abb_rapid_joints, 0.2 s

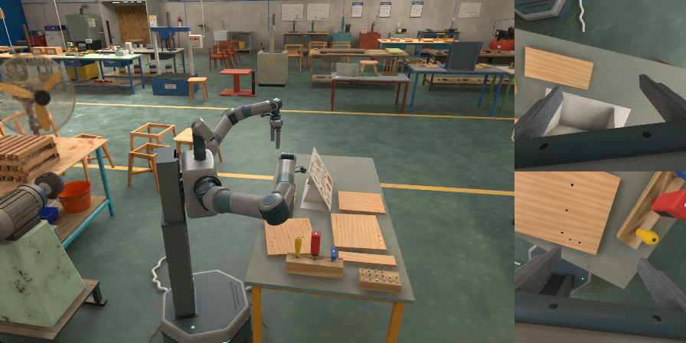R joints 115 58 -91 127 -67 98 -109, 439 -282 292, 0 0 -100, 0 -100 0, 128. L joints 120 59 -96 95 -72 108 -142, 560 416 359, 0 0 -100, 0 100 0, 128. Torso joints 627. Base. Camera 11 -1718 1220, 18 88 -44, 98 -20 -1
T_ROB_R: MoveAbsJ [115.3,57.9,-90.8,127.3,-66.7,98.0,-109.0], vmax, fine, tool0;
T_ROB_R: g_MoveTo 128.0;
T_ROB_L: MoveAbsJ [120.1,58.6,-96.2,94.8,-72.4,107.9,-141.8], vmax, fine, tool0;
T_ROB_L: g_MoveTo 128.0;
Set_torso [627.3];
Set_base [0.0,0.0,0.0];

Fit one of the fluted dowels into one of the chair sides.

T_ROB_R: MoveAbsJ [115.2,57.8,-90.8,127.2,-66.7,98.0,-109.0], vmax, fine, tool0;
T_ROB_L: MoveAbsJ [120.0,58.5,-96.2,94.7,-72.5,107.9,-141.9], vmax, fine, tool0;
Set_base [-17.2,-40.3,4.9];
